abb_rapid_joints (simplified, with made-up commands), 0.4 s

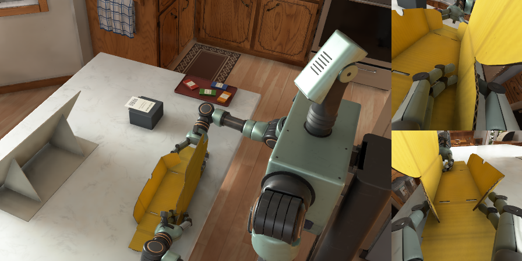R joints 14 20 72 89 -98 -6, 467 -172 954, -7 94 -34, 100 7 0, 100, tips 0 -59 146, 12 67 148, -12 50 147. L joints -8 7 100 76 -86 20, 390 56 944, 7 -93 -36, -95 -17 25, 8, tips 0 18 145, 12 -11 146, -12 -5 143. Torso joints 814. Base. Camera 58 787 2073, 27 -69 -67, -91 -41 4
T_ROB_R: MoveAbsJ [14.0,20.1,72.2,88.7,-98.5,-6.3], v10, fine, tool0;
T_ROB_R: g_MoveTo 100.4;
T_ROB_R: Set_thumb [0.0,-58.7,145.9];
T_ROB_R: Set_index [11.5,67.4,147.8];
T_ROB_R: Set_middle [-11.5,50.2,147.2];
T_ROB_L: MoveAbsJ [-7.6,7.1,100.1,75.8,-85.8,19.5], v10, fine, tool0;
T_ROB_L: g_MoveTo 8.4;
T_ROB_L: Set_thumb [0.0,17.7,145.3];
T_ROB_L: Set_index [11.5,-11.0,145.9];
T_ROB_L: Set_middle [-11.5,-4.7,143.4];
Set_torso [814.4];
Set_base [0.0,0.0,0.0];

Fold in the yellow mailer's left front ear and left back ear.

T_ROB_R: MoveAbsJ [14.2,20.5,71.6,89.0,-98.7,-6.5], v10, fine, tool0;
T_ROB_R: g_MoveTo 81.0;
T_ROB_R: Set_thumb [0.0,-53.9,145.8];
T_ROB_R: Set_index [11.5,63.1,148.7];
T_ROB_R: Set_middle [-11.5,45.5,147.1];
T_ROB_L: MoveAbsJ [-7.3,6.8,98.6,75.6,-85.9,19.2], v20, fine, tool0;
T_ROB_L: g_MoveTo 8.8;
T_ROB_L: Set_thumb [0.0,14.6,144.3];
T_ROB_L: Set_index [11.5,-10.6,145.4];
T_ROB_L: Set_middle [-11.5,-11.4,146.0];
Set_base [0.0,-0.1,0.0];
